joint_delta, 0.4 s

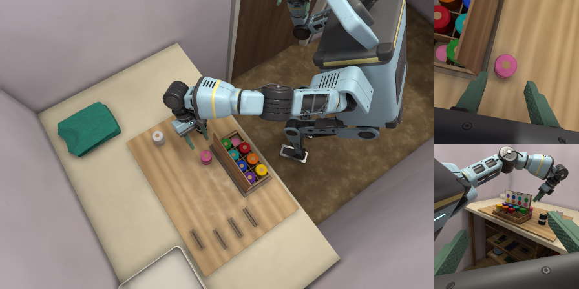R joints 67 7 -1 133 -78 85 -32, 371 -61 243, -12 99 2, 95 11 28, 110. L joints -14 141 18 55 -60 102 138, 511 581 147, -44 28 -85, 54 84 0, 52. Torso joints 278. Base. Camera 336 867 1051, 11 -31 -94, -93 -38 1

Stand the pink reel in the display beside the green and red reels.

R499500501499501500498500 L491451495519506495590500 B500500500
